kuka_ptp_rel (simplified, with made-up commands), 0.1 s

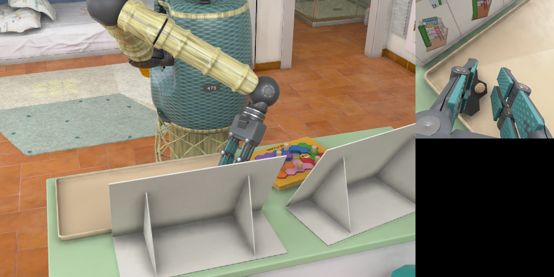R joints 125 14 56 110 89 85 137, 712 -18 80, 39 -46 -80, -76 -64 0, 32. Torso joints 413. Camera 1956 -236 853, -87 11 -47, 13 99 -2

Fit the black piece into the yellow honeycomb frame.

PTP_REL {A1 -0.54, A2 -0.05, A3 -0.47, A4 -0.07, A5 -0.58, A6 -0.42, A7 0.26}
